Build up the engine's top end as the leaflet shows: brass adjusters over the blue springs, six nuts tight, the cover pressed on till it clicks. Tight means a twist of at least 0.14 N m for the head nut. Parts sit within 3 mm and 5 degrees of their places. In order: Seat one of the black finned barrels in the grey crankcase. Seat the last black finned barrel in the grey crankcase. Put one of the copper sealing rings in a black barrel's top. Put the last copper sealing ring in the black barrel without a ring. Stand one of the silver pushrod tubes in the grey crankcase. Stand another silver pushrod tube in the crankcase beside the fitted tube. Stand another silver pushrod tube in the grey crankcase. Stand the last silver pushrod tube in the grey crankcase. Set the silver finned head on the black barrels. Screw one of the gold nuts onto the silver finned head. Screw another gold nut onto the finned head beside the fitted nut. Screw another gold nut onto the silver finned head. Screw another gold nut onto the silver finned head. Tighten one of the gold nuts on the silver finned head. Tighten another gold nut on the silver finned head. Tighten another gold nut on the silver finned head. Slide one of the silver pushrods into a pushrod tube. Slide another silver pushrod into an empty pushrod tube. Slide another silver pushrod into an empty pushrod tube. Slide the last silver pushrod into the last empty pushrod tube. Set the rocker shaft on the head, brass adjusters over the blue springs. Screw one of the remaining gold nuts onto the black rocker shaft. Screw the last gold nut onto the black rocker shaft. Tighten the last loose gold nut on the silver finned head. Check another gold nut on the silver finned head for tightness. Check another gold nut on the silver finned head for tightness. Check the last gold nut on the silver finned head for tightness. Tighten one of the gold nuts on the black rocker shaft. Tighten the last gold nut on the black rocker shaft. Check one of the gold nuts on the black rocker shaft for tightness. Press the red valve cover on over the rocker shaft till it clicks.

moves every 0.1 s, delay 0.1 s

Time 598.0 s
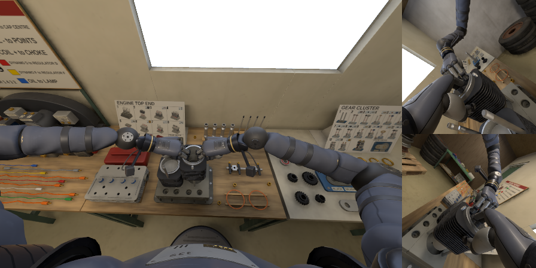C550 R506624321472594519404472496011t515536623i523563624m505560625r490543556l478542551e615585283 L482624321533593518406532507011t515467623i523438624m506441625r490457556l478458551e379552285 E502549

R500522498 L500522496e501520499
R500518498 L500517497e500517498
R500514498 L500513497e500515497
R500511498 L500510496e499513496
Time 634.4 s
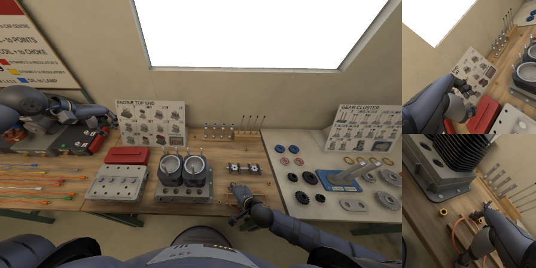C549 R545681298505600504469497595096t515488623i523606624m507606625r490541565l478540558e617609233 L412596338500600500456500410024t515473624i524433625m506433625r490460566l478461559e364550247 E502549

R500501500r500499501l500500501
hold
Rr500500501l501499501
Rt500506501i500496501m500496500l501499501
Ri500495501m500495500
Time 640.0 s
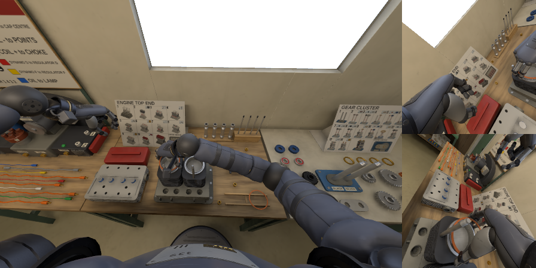C549 R467633324500600508410497544090t515493625i524599626m506596625r490541561l478540556e564607295 L412596338500600500456500410024t515473624i524433625m506433625r490460566l478461559e364550247 E502549

R499512500492500500500
R500510500
hold
R501503499
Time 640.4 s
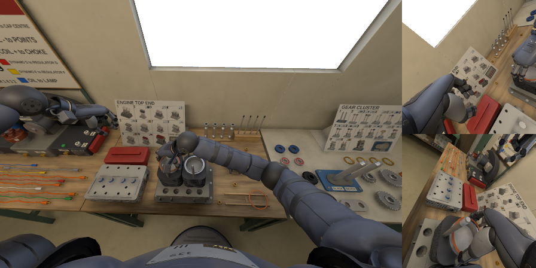C549 R466638324501600498410502544091t515493625i524599626m506598625r490541561l478540556e563606295 L412596338500600500456500410024t515473624i524433625m506433625r490460566l478461559e364550247 E502549

Rt499503501i500498500
hold
Rt500502500i500499500m500497500
Rt501501500m500499500
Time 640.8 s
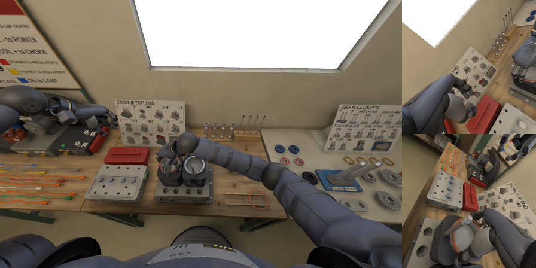C549 R466638324501600498410501544091t515493625i524599625m506598625r490541561l478540556e563607295 L412596338500600500456500410024t515473624i524433625m506433625r490460566l478461559e364550247 E502549

Rt501499500i500501500m500501500
Rt500498499i500502500m500502500
Rt500497499i500503500m500503500
Rt500498500
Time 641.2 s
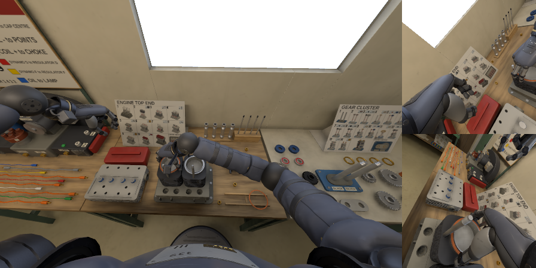C549 R466638324501600498410502544093t515492624i524601625m506600624r490541561l478540556e563607295 L412596338500600500456500410024t515473624i524433625m506433625r490460566l478461559e364550247 E502549

Rm500502501
Rm500502501
hold
hold
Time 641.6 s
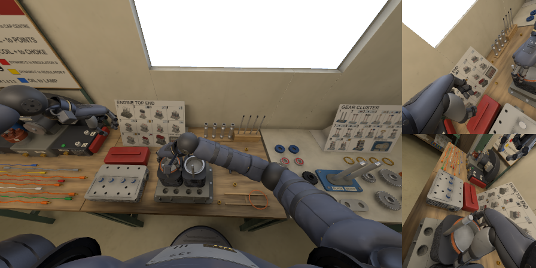C549 R466638324501600498410501544096t515490624i524603625m506601625r490541561l478540556e563607295 L412596338500600500456500410024t515473624i524433625m506433625r490460566l478461559e364550247 E502549

Rm501502500
hold
Rm501503500
hold
Rm500502500
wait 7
Rm500501500
hold
hold
hold
hold
hold
Rm500500501
hold
hold
hold
hold
Rm499500500
hold
hold
hold
hold
hold
hold
Rm500500499
hold
hold
hold
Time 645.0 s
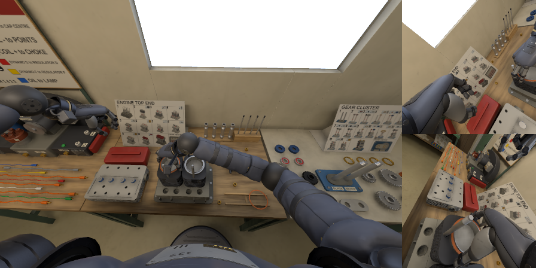C549 R466638324501600498410502544096t515490624i524603625m506603624r490541561l478540556e563607295 L412596338500600500456500410024t515473624i524433625m506433625r490460566l478461559e364550247 E502549

Rm500500501
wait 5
Rm500500501
hold
hold
hold
hold
R500488500
R500475500
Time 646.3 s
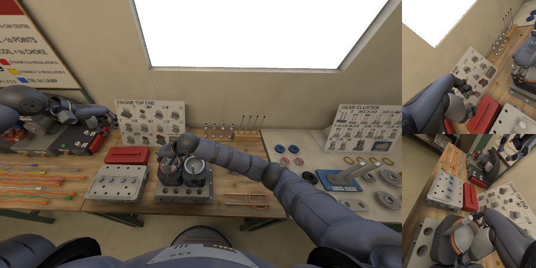C549 R466638324501600498410502544096t515490624i524603625m506603625r490541561l478540556e563607295 L412596338500600500456500410024t515473624i524433625m506433625r490460566l478461559e364550247 E502549

R499465500i500501500m500502500r500500502l500500501
R500462500l500500502
R501461500t500499500r500500502
R504462500r500500502l500500502
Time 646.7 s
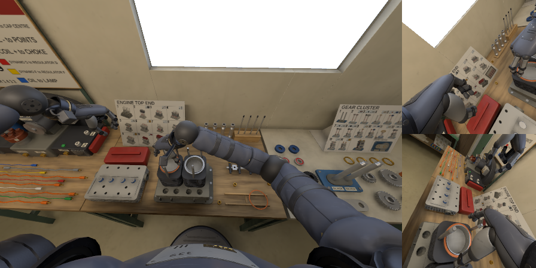C549 R466623324501600498410502544096t515490624i524604625m506604626r490541563l478540557e562602299 L412596338500600500456500410024t515473624i524433625m506433625r490460566l478461559e364550247 E502549

R518470500500503499500r500500502
R535479501501507499500i500501500
R548487501501509500500r500499501l501499501
R554491501500510500500r500499501
